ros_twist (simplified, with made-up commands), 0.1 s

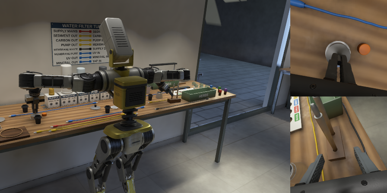R 258 -637 89, -11 -69 -71, -99 15 0, 66. L 439 408 58, 18 -1 -98, -1 -100 0, 7. Base. Camera -1235 821 727, 74 -59 -31, -61 -79 7

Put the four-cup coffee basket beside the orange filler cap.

right_twist: {linear: {x: 0.000, y: 0.000, z: 0.000}, angular: {x: 0.00, y: 0.00, z: 0.00}}
right_gripper: {position: 0.066}
left_twist: {linear: {x: 0.000, y: -0.004, z: -0.017}, angular: {x: 0.00, y: 0.00, z: 0.00}}
left_gripper: {position: 0.021}
cmd_vel: {linear: {x: 0.000, y: 0.000}, angular: {z: 0.00}}
